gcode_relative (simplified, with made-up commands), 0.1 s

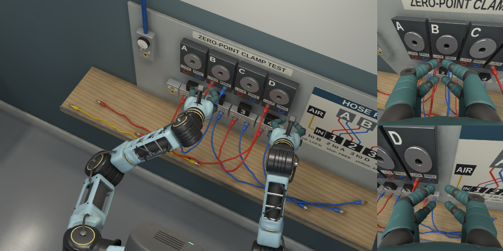R 667 -110 325, 84 11 -53, 13 -99 0, 17, tips 19 -17 131, 19 17 131, -19 17 131, -19 -17 131. L 650 155 351, 90 13 -42, 15 -99 0, 4, tips 19 10 131, 19 -11 131, -19 -10 131, -19 10 131. Base. Camera -162 -157 1559, 48 22 -85, 44 -90 2

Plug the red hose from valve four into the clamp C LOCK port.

T1 G91 G1 X0.0 Y0.0 Z0.0 A0.0 B0.0 C0.0 S17.3
T2 G91 G1 X-5.7 Y17.8 Z-12.9 A0.1 B0.1 C2.0 S4.1
